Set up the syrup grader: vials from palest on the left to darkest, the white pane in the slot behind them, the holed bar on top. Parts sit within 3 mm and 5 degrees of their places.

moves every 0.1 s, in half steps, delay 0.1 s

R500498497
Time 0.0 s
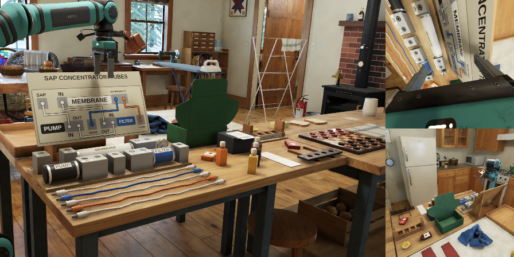C514 R418543628500600500441500581110

E504509
E514533
E528567
E542601
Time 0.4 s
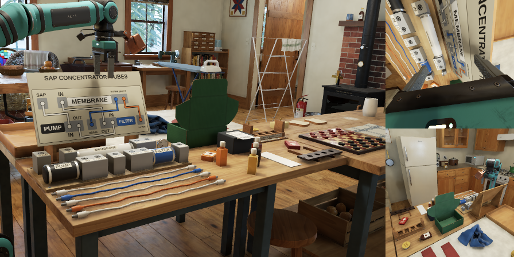C514 R418543628500600500441500581110

E552626
E557637
E555632
E547612
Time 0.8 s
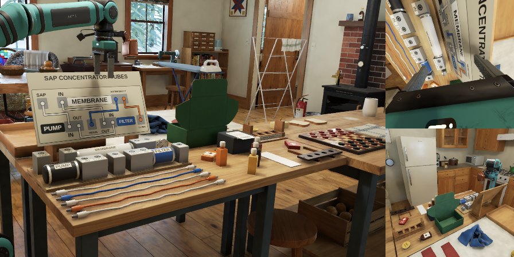C514 R418543628500600500441500581110

E533578
hold
hold
hold
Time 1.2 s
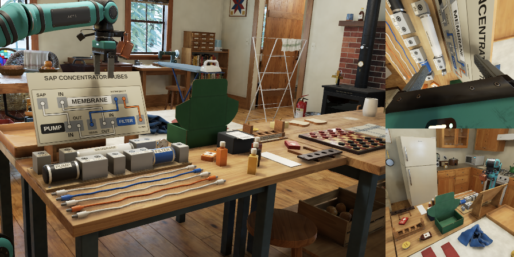C514 R418543628500600500441500581110

hold
hold
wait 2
R509494477501504496500
R523490452500508493500
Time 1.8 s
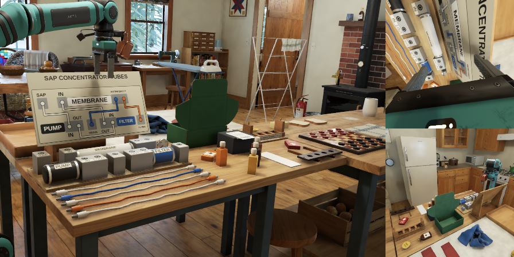C514 R418543628500600500441500581110

R540484415501514488500
R553480391502518484500
R561478375501522481500
R564478367501524479500
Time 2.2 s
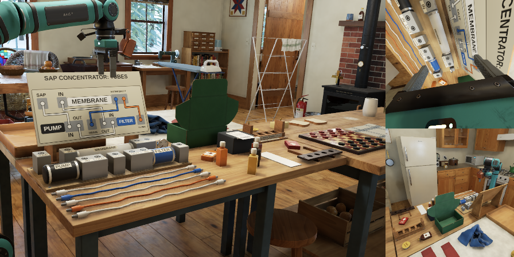C514 R424542615506600500447503585110

R567478365501524479500
R566478363501524478500
R565476363500524478500
R564476362499524478500
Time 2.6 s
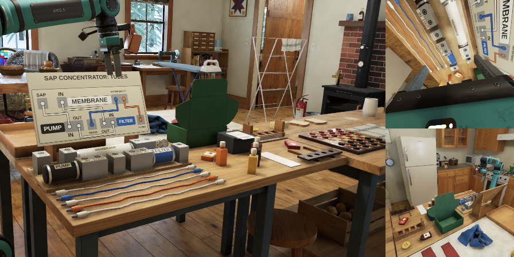C514 R435538594517599500460507591110

R559476360499526478500
R556478359498526476500
R549478356499526477500
R543478354499526477500
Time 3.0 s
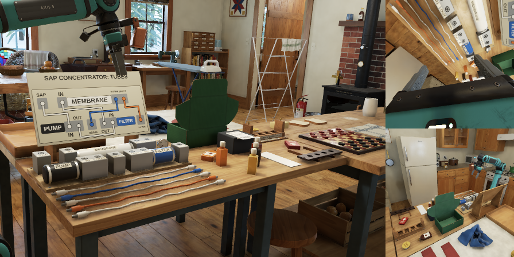C514 R445535572528596497474511596110

R537478353500526477500
R533478354499526475500
R525478350500526476500
R521478349499526476500
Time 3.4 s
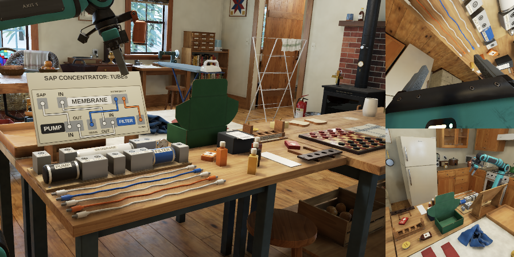C514 R451532548539592492489513599110

R513478349498526476500
R507480348499526476500
R499480348498526476500
R493482348499528478500
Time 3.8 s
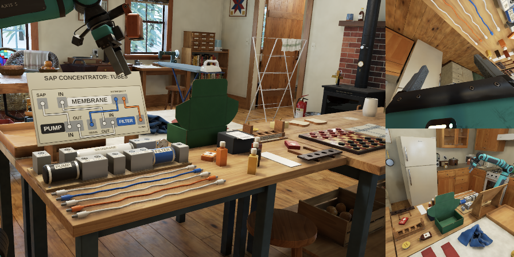C514 R454529524549586487505513599110

R489482350498526478500
R484482353500526478500
R479484360499524478500
R474486364498524480500
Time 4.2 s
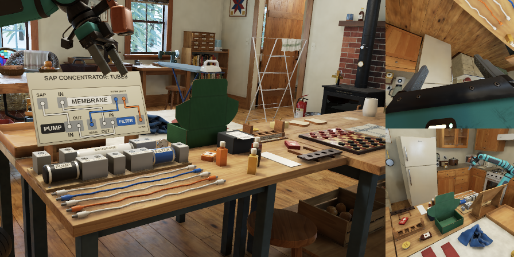C514 R452526501556580480520511597110

R472486369499524480500
R468488372499522482500
R467488374499522482500
R465488377499522484500
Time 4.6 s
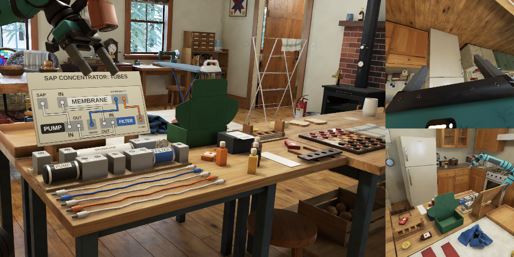C514 R448525480562574473533507594110

R464488379498522484500
R463490381500522483500
R463490381499520483500
R465490388499520485500
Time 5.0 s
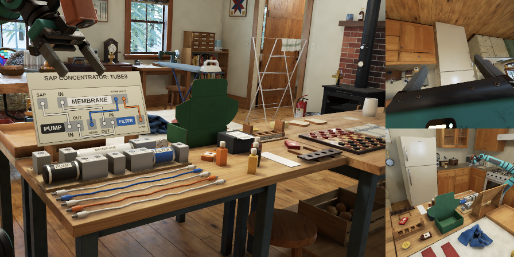C514 R442523461565568466544503590110

R469492404498516487500
R477494428500512491500
R487496457499508494500
hold
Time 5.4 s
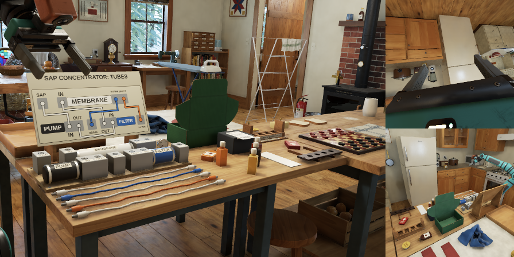C514 R438522447566564460551500586110

R498498492
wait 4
R500498496
hold
hold
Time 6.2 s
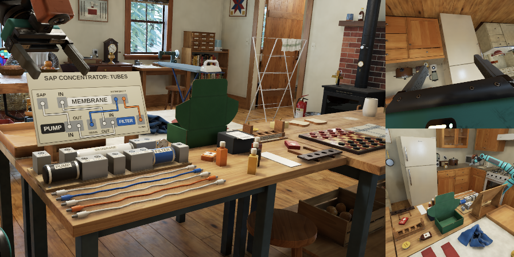C514 R437522445566563459553500585110

R498498497
hold
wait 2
B500499501
B498498504
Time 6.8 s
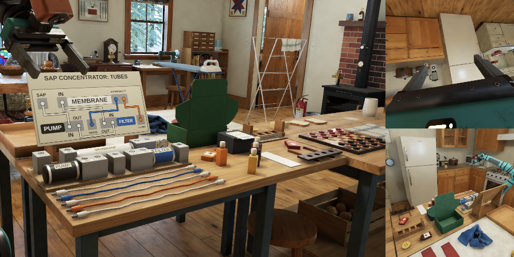C514 R437522445566563459553500585110

B495495509
B492492515
B490488521
B488485526
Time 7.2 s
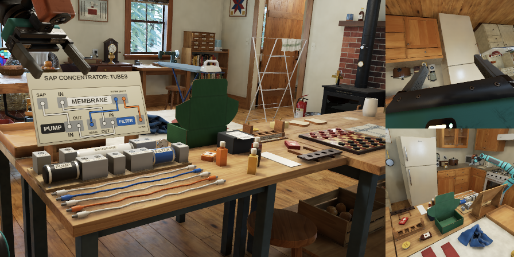C514 R439521445568563461550500587110

B486482531
B483479536
B481476541
B479473546
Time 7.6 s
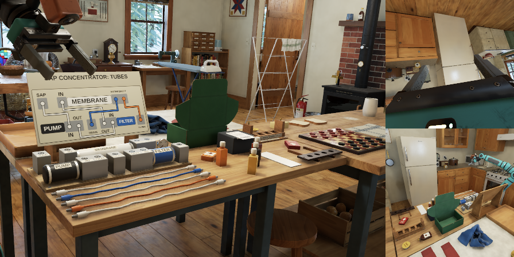C514 R443521444571563468541500591110

B477470550
B474468555
B473465559
B471463563
